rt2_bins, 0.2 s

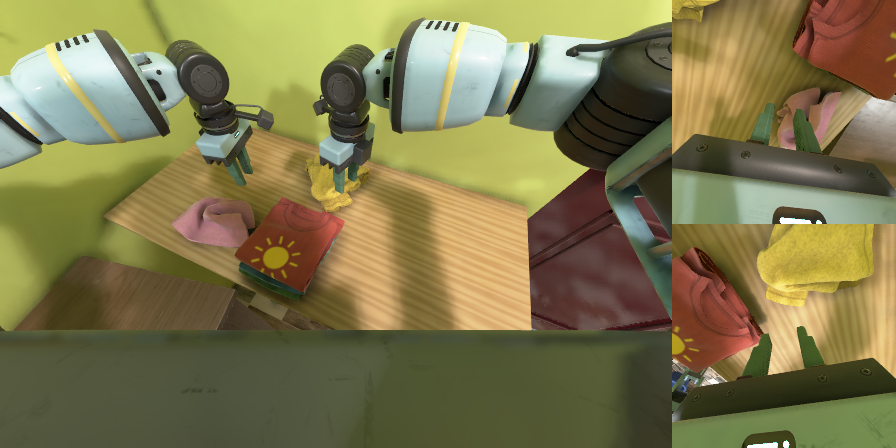R 539 -23 122, 0 -1 -100, 78 -63 0, 36. L 561 212 122, 0 0 -100, -98 20 0, 28. Base. Head 0 56. Camera 178 0 485, 56 0 -83, 0 -100 0

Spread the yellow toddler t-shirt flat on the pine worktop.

0 129 127 128 128 128 107 171 128 128 128 128 128 128 190 128 128 128 128 128
